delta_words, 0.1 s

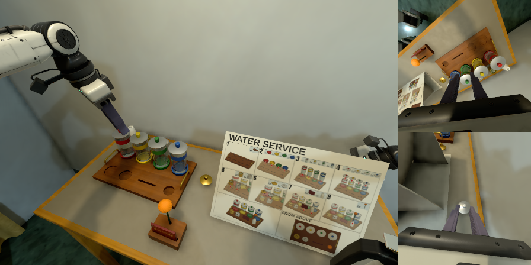R 458 522 406, -54 79 29, 47 0 88, 30. L -246 310 427, 17 97 17, -72 0 70, 33. Base. Head -14 38. Camera 587, 0 61 79, 100 0 0

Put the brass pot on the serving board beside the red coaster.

R left 9 down 12 away 5 L open 1 B500500500
